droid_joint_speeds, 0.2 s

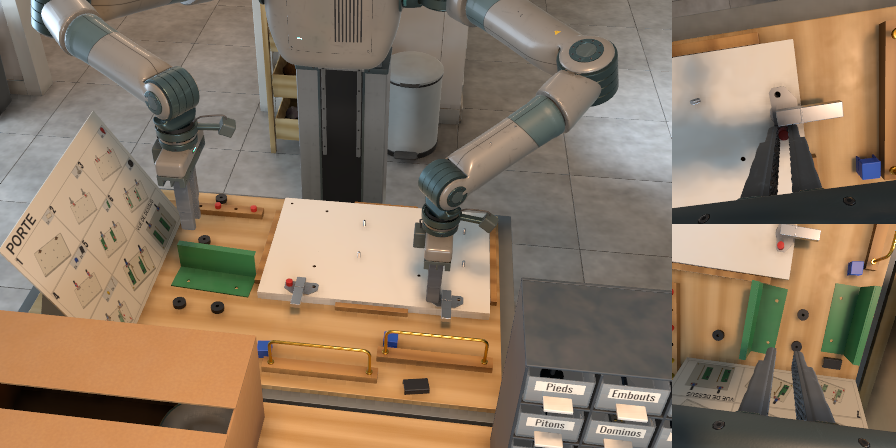R joints 103 32 -104 91 -79 83 -33, 658 -178 1011, 0 -1 -100, 100 0 0, 21. L joints 90 42 -110 96 -92 70 -36, 626 268 847, -1 -1 -100, 100 0 -1, 12. Torso joints 716. Base. Camera 1726 242 1935, -76 -11 -65, -14 99 -1

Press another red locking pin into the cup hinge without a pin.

[0.02, 0.00, 0.01, 0.01, 0.01, 0.02, 0.00, 0.84, 0.08, -0.01, -0.07, 0.02, 0.05, -0.03, 0.01, 1.00, -0.014, 0.000, 0.000, 0.00]
